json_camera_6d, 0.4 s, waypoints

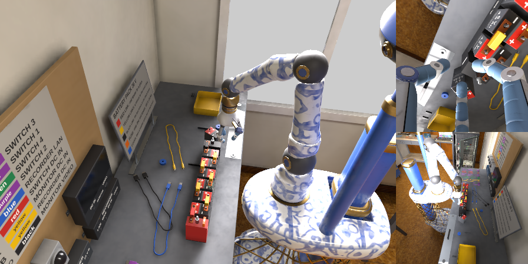R 122 20 1302, -1 73 68, -99 -12 12, 37, tips 0 -28 147, 22 13 147, -23 13 147. Base. Camera 1075, 2 -74 -67
{"arm": {"position": [0.122, 0.020, 1.302], "rotation": [-0.169, 0.671, -0.722, -0.986, -0.119, 0.120], "gripper": 0.037, "thumb": [0.000, -0.028, 0.147], "index": [0.022, 0.013, 0.147], "middle": [-0.023, 0.013, 0.147]}, "base": [0.000, 0.000, 0.000]}

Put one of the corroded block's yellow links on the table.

{"arm": {"position": [0.082, 0.085, 1.237], "rotation": [-0.161, 0.662, -0.732, -0.987, -0.118, 0.110], "gripper": 0.028, "thumb": [0.000, -0.028, 0.147], "index": [0.021, 0.013, 0.147], "middle": [-0.022, 0.013, 0.147]}, "base": [0.000, 0.000, 0.000]}
